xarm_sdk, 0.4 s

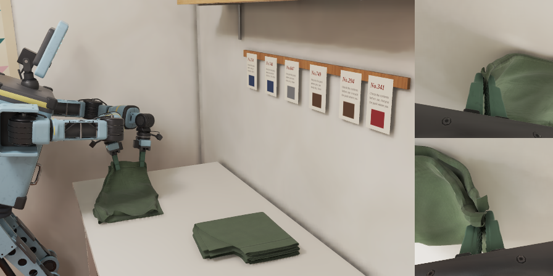R 432 83 876, 14 -14 -98, 1 99 -14, 7. L 548 86 874, -17 -12 -98, 1 -99 12, 5. Base. Camera 90 -2077 1589, 33 91 -26, 94 -35 -3
right.set_servo_cartesian([432.1, 83.1, 875.6, -172.1, 7.9, -179.7])
right.set_gripper_position(56)
left.set_servo_cartesian([547.5, 85.7, 873.7, 173.1, 9.8, -0.4])
left.set_gripper_position(35)
base.move(0.0, 0.0, 0.0)

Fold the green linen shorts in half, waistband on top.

right.set_servo_cartesian([430.2, 49.0, 922.9, -171.3, 11.5, -179.5])
right.set_gripper_position(45)
left.set_servo_cartesian([546.9, 51.4, 921.4, 171.2, 5.3, -0.3])
left.set_gripper_position(0)
